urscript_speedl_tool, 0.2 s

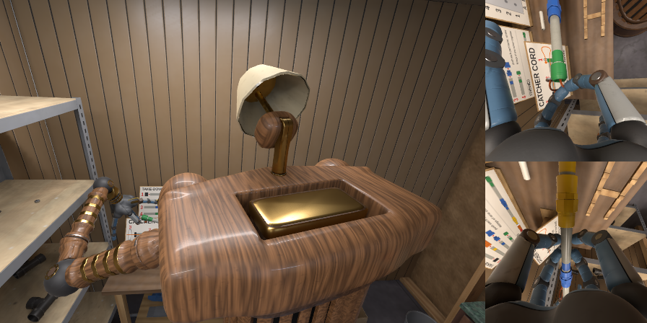R -258 889 1059, -48 88 7, -49 -20 -85, 30, tips 0 -24 178, 25 0 178, 0 25 178, -24 0 178. L -514 795 995, 34 90 28, 65 0 -76, 0, tips 0 9 165, 136 0 166, 0 -6 165, -136 0 165. Base. Camera 1127, 2 39 92, 100 -5 0

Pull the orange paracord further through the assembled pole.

speedl(in_tool([0.000, 0.000, 0.000, 0.00, 0.00, 0.00]), a=5) # right
rq_move(236) # right
set_thumb([0.005, 0.003, -0.001]) # right
set_index([0.000, 0.000, 0.000]) # right
set_middle([0.000, 0.000, 0.000]) # right
set_ring([0.000, 0.000, 0.000]) # right
speedl(in_tool([0.000, 0.000, 0.000, 0.00, 0.00, 0.00]), a=5) # left
rq_move(254) # left
set_thumb([0.000, 0.000, 0.000]) # left
set_index([-0.021, 0.000, 0.010]) # left
set_middle([0.000, 0.000, 0.000]) # left
set_ring([0.023, 0.000, 0.012]) # left
set_base([0.000, 0.000, 0.00])
